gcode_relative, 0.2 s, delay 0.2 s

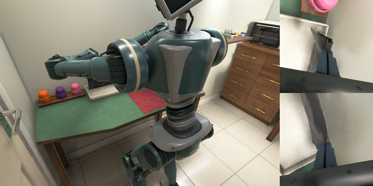R 620 11 871, 48 -2 -88, 87 -4 48, 2. L 621 191 875, 50 -1 -87, 87 -2 50, 2. Base. Camera -383 434 1374, 70 -46 -55, -54 -84 2

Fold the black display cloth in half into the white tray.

T1 G91 G1 X-8.6 Y0.4 Z-9.2 A0.0 B0.0 C0.0 S3.0
T2 G91 G1 X-7.7 Y0.3 Z-9.2 A0.1 B-0.4 C0.0 S3.0
